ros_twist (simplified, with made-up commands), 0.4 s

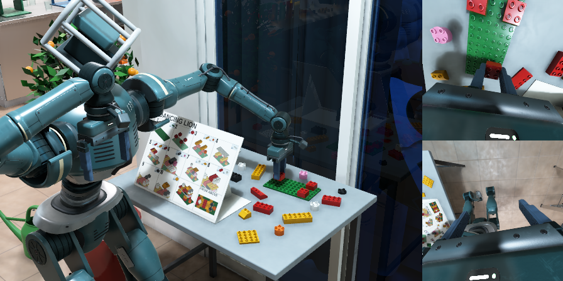R 279 -198 436, 0 0 -100, 1 -100 0, 110. L 317 613 57, 0 0 -100, -4 -100 0, 30. Base. Camera 1107 -982 988, -52 75 -41, 83 55 -3

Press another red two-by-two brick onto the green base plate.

right_twist: {linear: {x: 0.000, y: 0.000, z: 0.000}, angular: {x: 0.00, y: 0.00, z: 0.00}}
right_gripper: {position: 0.110}
left_twist: {linear: {x: 0.018, y: -0.022, z: -0.039}, angular: {x: 0.00, y: 0.00, z: -0.04}}
left_gripper: {position: 0.000}
cmd_vel: {linear: {x: 0.000, y: 0.000}, angular: {z: 0.000}}
